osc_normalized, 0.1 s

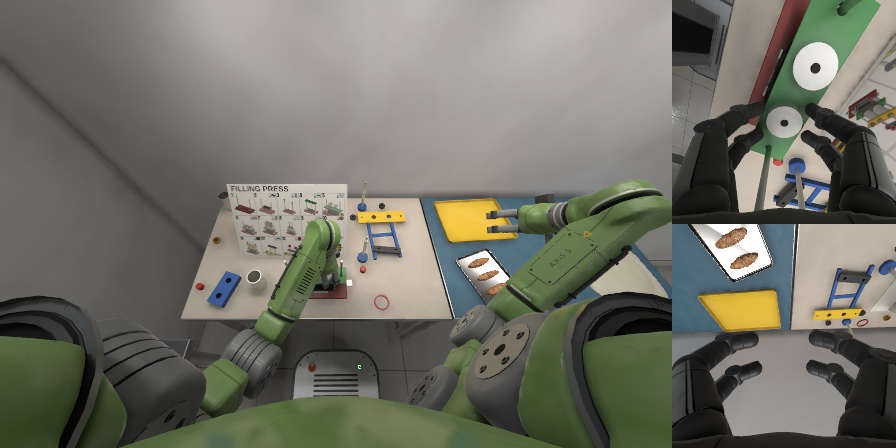R 444 -461 1172, 49 3 -87, -2 100 2, 50, tips 18 -33 132, 18 33 132, -18 33 132, -18 -33 132. L 397 32 940, 0 1 -100, 92 40 0, 44, tips 18 31 147, 18 -29 147, -18 -33 148, -18 29 146. Base. Camera 103 -2 1676, 56 0 -83, -1 -100 0

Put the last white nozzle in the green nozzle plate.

[0.022, 0.081, -0.116, 0.002, 0.033, 0.032, 0.21, 0.000, 0.000, 0.000, 0.000, 0.000, 0.000, 0.000, 0.000, 0.000, 0.000, 0.000, 0.000, 0.052, 0.057, 0.092, -0.024, -0.023, 0.097, 0.13, -0.005, 0.028, -0.006, 0.000, -0.037, -0.006, 0.000, -0.015, -0.011, 0.000, 0.037, -0.006, 0.000, 0.000, 0.000]
